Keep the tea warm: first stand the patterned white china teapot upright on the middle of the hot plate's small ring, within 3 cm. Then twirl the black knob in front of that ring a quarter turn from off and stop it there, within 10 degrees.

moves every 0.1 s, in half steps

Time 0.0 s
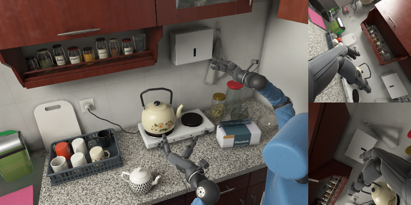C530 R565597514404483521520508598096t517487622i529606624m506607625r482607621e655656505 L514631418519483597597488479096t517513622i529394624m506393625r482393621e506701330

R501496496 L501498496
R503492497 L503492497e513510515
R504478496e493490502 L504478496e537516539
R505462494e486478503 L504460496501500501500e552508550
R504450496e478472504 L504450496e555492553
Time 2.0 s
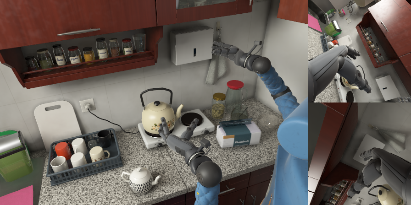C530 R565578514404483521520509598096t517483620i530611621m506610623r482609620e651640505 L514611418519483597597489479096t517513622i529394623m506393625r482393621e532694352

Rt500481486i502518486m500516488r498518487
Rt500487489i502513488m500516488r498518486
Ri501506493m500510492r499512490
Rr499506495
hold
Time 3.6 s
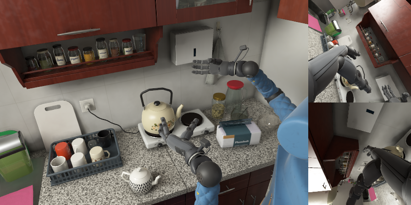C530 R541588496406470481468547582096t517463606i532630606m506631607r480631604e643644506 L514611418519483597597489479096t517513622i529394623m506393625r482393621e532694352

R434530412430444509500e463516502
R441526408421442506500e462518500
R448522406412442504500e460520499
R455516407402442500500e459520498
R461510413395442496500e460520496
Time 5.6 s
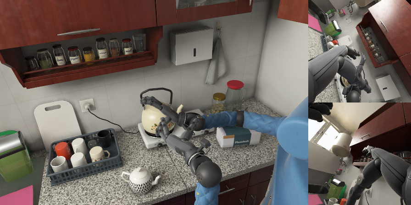C530 R481636457407535493464412531096t517463606i532630606m506631607r480631604e598666492 L514611418519482597597489479096t517513622i529394623m506393625r482393621e532694352

R477610484429510462500e471510479
R486604482438514465500e475510480
R495594479446514467500e477508481
R500586479456514471500e481506482
R503574481465514473500e482504484
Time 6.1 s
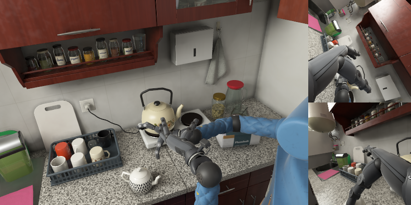C530 R478666452420554476450459576096t517463606i532630606m506631607r480631604e591669487 L514611418519482597597489479096t517513622i529394623m506393625r482393621e532694352

R506560484472512477500e485504487
R508548485481510482500e488504489
R508532488487508488500e491502492
R507518493491506492500e493500496
hold
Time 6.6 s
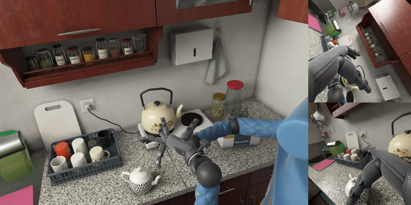C530 R479679448426561473453482586096t517463606i532630606m506631607r480631604e589670485 L514611418519483597597489479096t517513622i529394623m506393625r482393621e532694352

R501498499
hold
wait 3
R503494497
hold
hold
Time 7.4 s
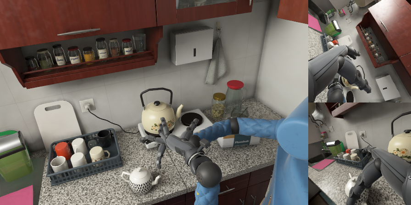C530 R479679448426561473453482586096t517463606i532630606m506631607r480631604e589670485 L514611418519482597597489479096t517513622i529394623m506393625r482393621e532694352

hold
R500508497500500492500t500504503i500496504m500496504r500496504
R494520497501502484500i500498502m500499501r501495504
R490532499502506477500t499515510i500491505m500495502
R487542496503506470500t500501500i500499501m500499500
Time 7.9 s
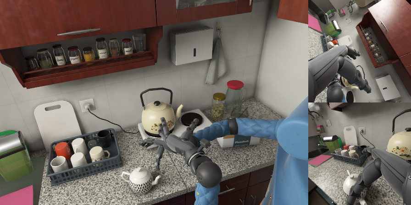C530 R478684449433569474453487587096t517469611i531626609m506628609r480626608e586669482 L514611418519482597597489479096t517513622i529394623m506393625r482393621e532694352

R483552495503506467500t500513507i500491505m500494503
R478558494502506472500t501495497i500502500m500500502e460492464
R476558491502504483500i500501500m500500502
R475552488m500501500
R483546489
